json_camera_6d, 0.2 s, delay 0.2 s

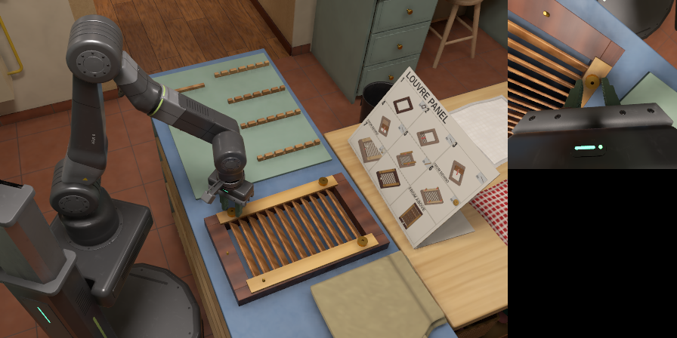R -59 107 1290, -1 64 77, -86 -40 33, 33. Base. Camera 2001, 0 -65 -76
{"arm": {"position": [-0.059, 0.107, 1.290], "rotation": [-0.517, 0.654, -0.553, -0.856, -0.401, 0.326], "gripper": 0.033}, "base": [0.000, 0.000, 0.000]}

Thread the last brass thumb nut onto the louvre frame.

{"arm": {"position": [-0.084, 0.039, 1.299], "rotation": [-0.284, 0.734, -0.617, -0.959, -0.223, 0.176], "gripper": 0.042}, "base": [0.000, 0.000, 0.000]}
